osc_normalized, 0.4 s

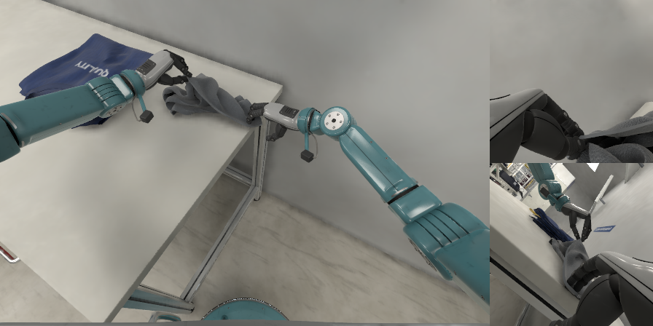R 615 -43 797, 28 42 -86, 49 71 50, 58, tips 15 10 124, 21 83 125, 4 84 125. L 726 164 896, 58 -47 -67, -51 42 -75, 0, tips 15 -37 125, 21 -50 125, 5 -49 126. Base. Head 0 56. Camera 161 0 1296, 56 0 -83, 0 -100 0

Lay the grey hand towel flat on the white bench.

[0.021, 0.021, 0.002, 0.082, -0.060, 0.001, -0.02, 0.000, 0.028, 0.000, 0.000, -0.015, 0.001, -0.001, -0.010, 0.000, 0.000, 0.000, 0.000, 0.000, 0.000, 0.000, 1.00, 0.000, 0.000, 0.000, 0.000, 0.000, 0.000, 0.000, 0.000, 0.000, 0.000, 0.000, 0.000, 0.000, 0.000]
